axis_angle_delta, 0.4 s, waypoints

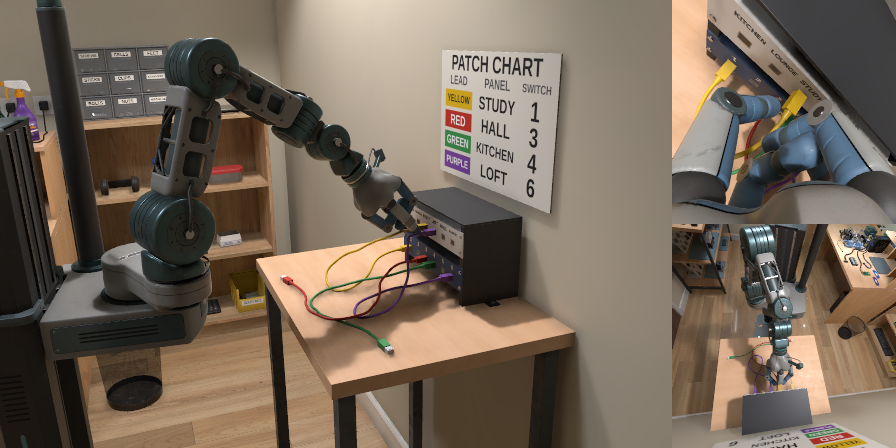R 611 15 977, 66 8 -74, 12 -99 0, 18, tips 0 -18 157, -15 0 129, 0 18 158, 23 0 97. Base. Camera 233 -1149 1372, 18 94 -30, 98 -20 -4

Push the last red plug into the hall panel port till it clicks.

position: -2.8 -0.1 2.4; rotation: -0.09 0.16 0.98 5.6; gripper: 1.7; thumb: 0.0 0.0 0.0; index: -0.3 0.0 -0.3; middle: 0.0 0.0 0.0; ring: 0.1 0.0 0.2
